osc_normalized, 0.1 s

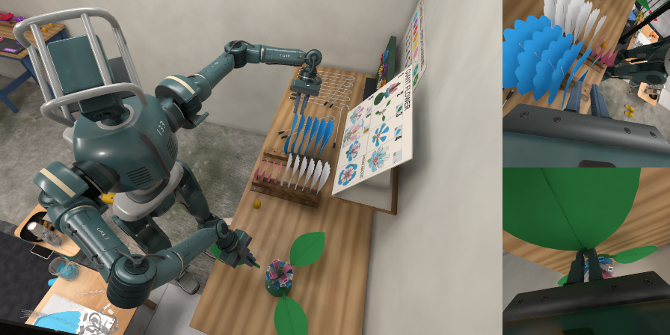R 463 -9 909, 49 13 -86, -7 99 11, 9. L 314 570 1076, 10 -57 -82, -84 -49 23, 17. Base. Camera 665 -245 1877, -35 47 -81, 83 56 -3

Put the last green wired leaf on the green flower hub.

[0.010, -0.008, -0.054, -0.052, -0.049, 0.097, 1.00, -0.023, 0.056, -0.037, 0.034, -0.003, -0.040, 0.69, 0.000, 0.000, 0.000]
